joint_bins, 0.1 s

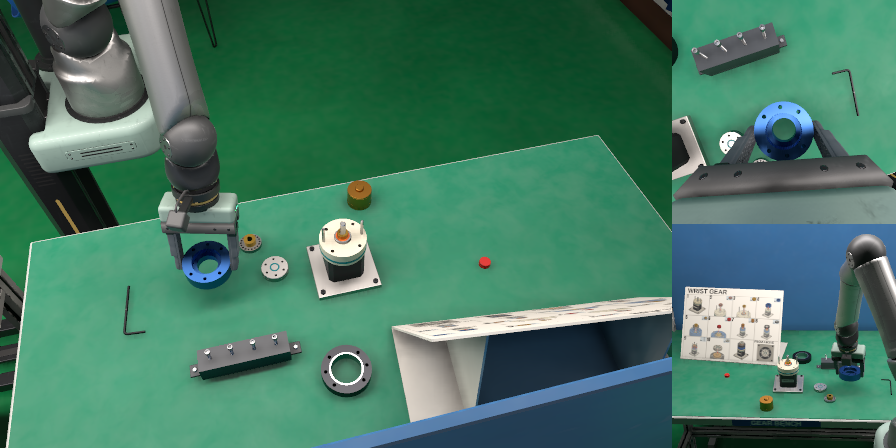R joints 45 29 -22 126 -4 16 43, 191 -419 75, -10 -25 -96, -97 23 4, 77. Torso joints 523. Camera 291 -962 827, 13 60 -79, 97 -23 -2

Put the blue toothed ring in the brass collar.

135 126 138 124 127 134 116 156 128
